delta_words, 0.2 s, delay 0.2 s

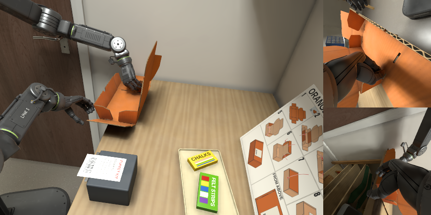R -250 572 672, 60 80 -5, 16 -5 99, 49, tips 13 8 105, 18 70 105, 3 70 105, -11 71 102, -23 73 92. L -74 567 878, 58 81 12, 7 -20 98, 0, tips 14 -32 104, 18 -42 105, 5 -41 104, -10 -39 101, -23 -40 92. Base. Camera 1442, 4 60 80, 100 -7 0

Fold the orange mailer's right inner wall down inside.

R right 0 open 1t500500500i500500500m500500500r500500500l500500500 L left 3 down 14 tipnear 1 tipright 5t502470484i497521488m500508496r501502499l500500500 B500500500
